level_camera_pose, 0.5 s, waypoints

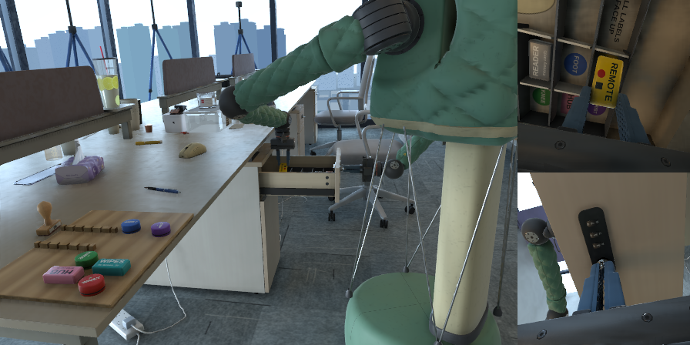R 370 535 1730, -98 0 21, 0 100 0, 4. L 92 520 1830, 0 100 -1, -98 0 21, 33. Base. Camera 1140, -2 29 96, 100 5 0
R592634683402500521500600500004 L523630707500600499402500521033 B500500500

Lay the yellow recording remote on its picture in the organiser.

R593634683402500521500600500000 L522640707500600500402500521023
